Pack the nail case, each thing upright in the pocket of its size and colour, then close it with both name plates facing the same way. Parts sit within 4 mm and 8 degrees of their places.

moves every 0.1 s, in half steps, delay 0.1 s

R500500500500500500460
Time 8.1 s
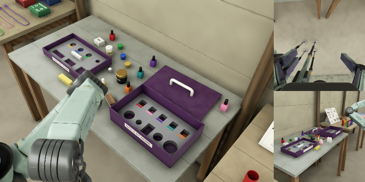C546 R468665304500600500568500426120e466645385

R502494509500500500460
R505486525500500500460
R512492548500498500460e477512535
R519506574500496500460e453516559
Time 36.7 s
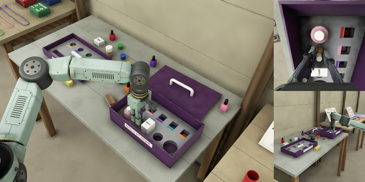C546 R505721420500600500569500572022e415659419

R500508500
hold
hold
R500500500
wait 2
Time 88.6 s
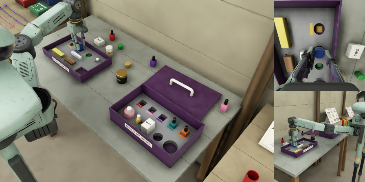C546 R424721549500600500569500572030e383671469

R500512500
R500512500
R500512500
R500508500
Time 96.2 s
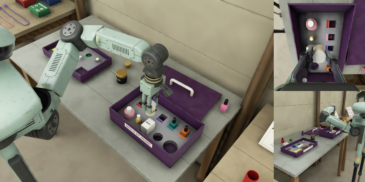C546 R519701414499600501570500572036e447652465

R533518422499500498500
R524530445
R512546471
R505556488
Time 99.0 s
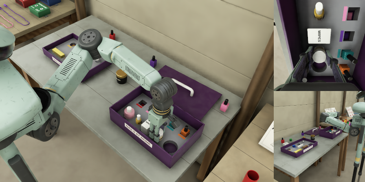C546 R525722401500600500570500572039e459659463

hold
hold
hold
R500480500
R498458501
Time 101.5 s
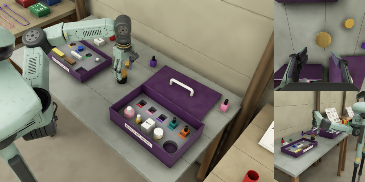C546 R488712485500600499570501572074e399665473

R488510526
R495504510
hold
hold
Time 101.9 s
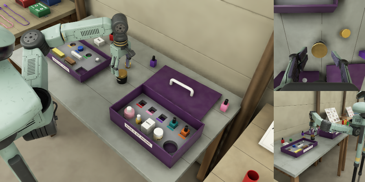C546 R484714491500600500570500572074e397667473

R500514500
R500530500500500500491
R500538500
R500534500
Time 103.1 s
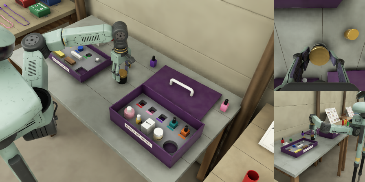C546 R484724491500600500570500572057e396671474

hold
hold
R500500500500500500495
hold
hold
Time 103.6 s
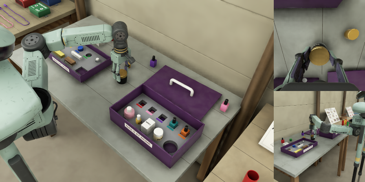C546 R484724491500600500570500572054e396671474

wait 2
R503482492
R510464481
R521448461
R531444441
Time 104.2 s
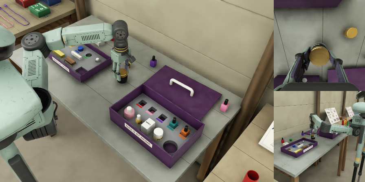C546 R486719489500600500570500572054e398668474

R538440428
R539438422
R540438421
R543440418
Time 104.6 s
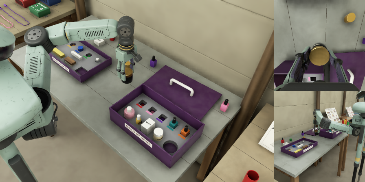C546 R492708476500600500570500572054e403662473

R545458414
R547478410
R548494409
R550500405
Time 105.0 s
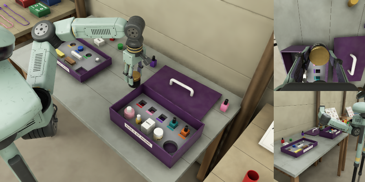C546 R501699458500600500570500572054e414655472

R550504405
R550506402
R549506403e580502489
R552506400e590516489
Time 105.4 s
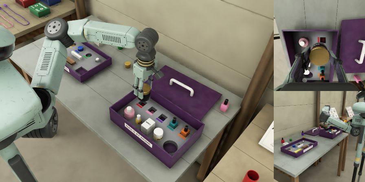C546 R513700435499600500570501572054e433651469

R551506403e589512481
R552506400
R550506402
R550506405e587508463
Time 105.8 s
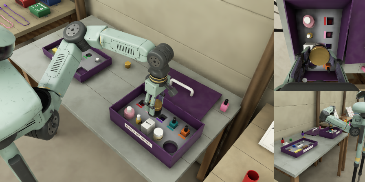C546 R523701417499600500570501572054e448652465

R551506403e594524459
R548510406e586520456
R537518426
R525528449
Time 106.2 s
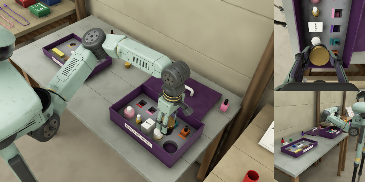C546 R533703397499600500570501572054e466655456

R515544474
R505554490
R502546499
R500534500
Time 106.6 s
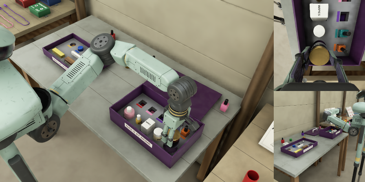C546 R537713389499600500570501572054e473659453

R500518500
hold
hold
hold
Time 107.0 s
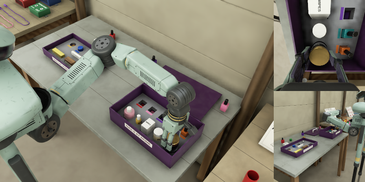C546 R537716389500600500570501572054e473660453

hold
R500502503
R500506503
R500510503
R500510500
R500510500
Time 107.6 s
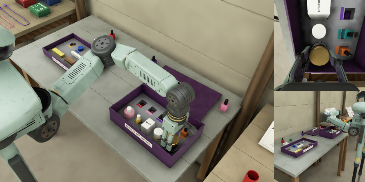C546 R537717390499600500570501572054e473660454

R499510498
R500512500
R500512500
R500512500
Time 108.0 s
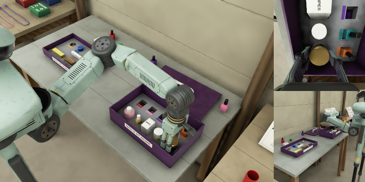C546 R537720390500600500570500572054e473661454

R500510500
R500510500
hold
hold
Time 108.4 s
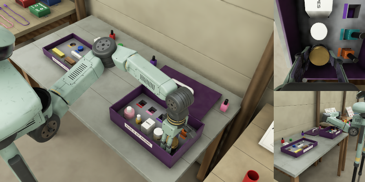C546 R537722390500600500570501572054e473663454

R500502500500500500511
hold
hold
hold
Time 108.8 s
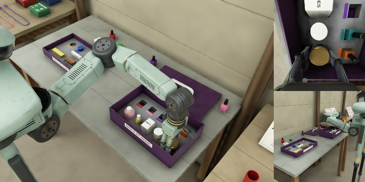C546 R537722390500600500570501572058e473663454

R500498500
hold
hold
hold
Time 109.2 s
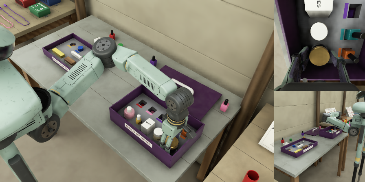C546 R537722390500600500570501572065e473663454

R500482500
R500464503
R495450510
R490452522500498500481
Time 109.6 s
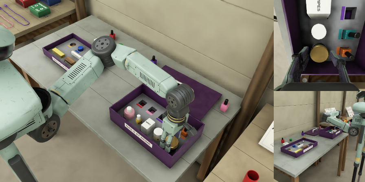C546 R536717390500600500570501572065e473661454

R478464545
R466476571500496500500
R458484589500494500500
R454488594
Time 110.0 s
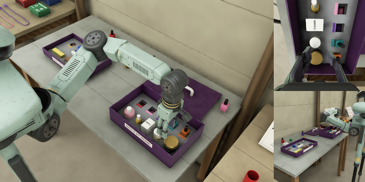C546 R530710404500600500568500574046e460658461

R456492593501496502500
R454490594501494502500
R454490594
R451490597501496502500
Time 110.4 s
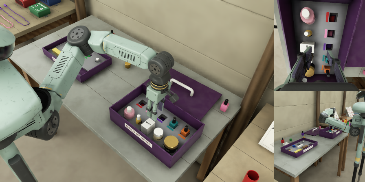C546 R522708421500600500565500576046e448658467

R454490597501494502500
R456490593
R456490593500496500500
R454492594500494500500
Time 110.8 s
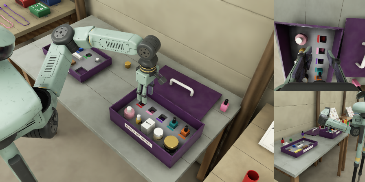C546 R511705444500600500563500578046e427661473

R454494594501494502500
R456496593501494502500
R458498589
R461500581501496502500e452484493
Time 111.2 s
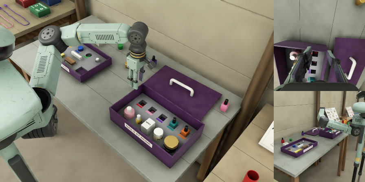C546 R501705463500600500560500580046e414663474

R468500567501496502500e461480491
R475498553e474488494
R486500530
hold
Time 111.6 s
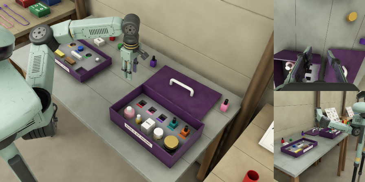C546 R496704474500600500558500581046e408661473

R500500500
hold
hold
B507502500
B521507500
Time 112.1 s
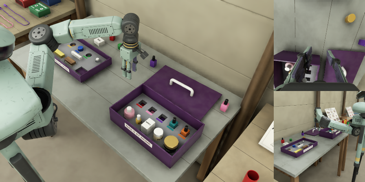C546 R496704475500600500558500581046e408661474

B536513499
B547517499
B555519499
B556519500
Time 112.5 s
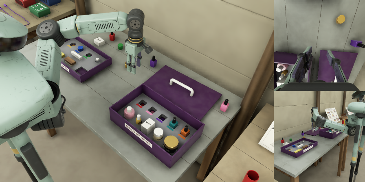C546 R502704486500600500558500581046e414661485

B551518500
B542515499
B529510499
B513504500
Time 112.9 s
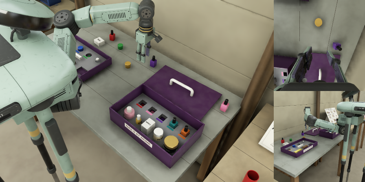C546 R513705507499600500558500581046e425661505

hold
hold
hold
hold
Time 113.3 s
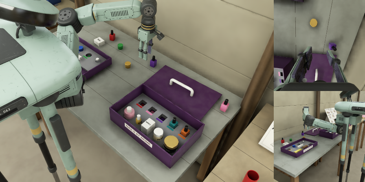C546 R515704509500600500559500581046e427661508

hold
hold
R512494514
R525494529
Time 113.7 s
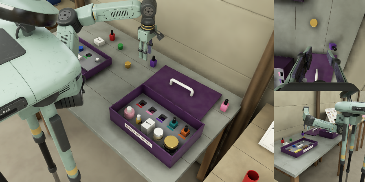C546 R515704509500600500559500581046e427661508

R537510542
R543528550
R540536547
R529534533502498499500
